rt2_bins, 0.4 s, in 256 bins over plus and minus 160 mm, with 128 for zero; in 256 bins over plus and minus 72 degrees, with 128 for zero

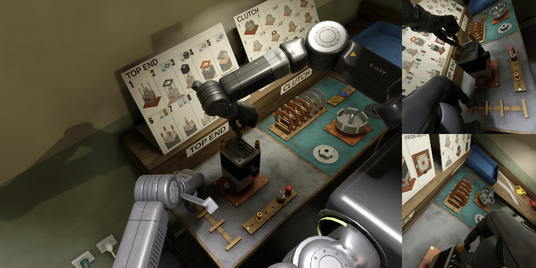R 460 -34 1082, 0 0 -100, -4 -100 0, 1, tips 15 36 124, 16 58 126, 6 46 63, -10 43 56, -22 42 51. L 339 237 1092, 0 0 -100, -50 87 0, 13, tips 15 -27 124, 15 -67 126, 7 -43 74, -10 -40 66, -21 -39 60. Base. Camera -42 435 1787, 58 -37 -72, -62 -78 -10

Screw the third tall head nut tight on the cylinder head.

0 128 129 128 128 128 147 246 125 113 133 126 143 133 128 128 128 128 128 128 128 128 128 128 128 128 128 128 128 222 128 128 128 128 128 128 128 128 128 128 128 128 128 128 128 128 128 128
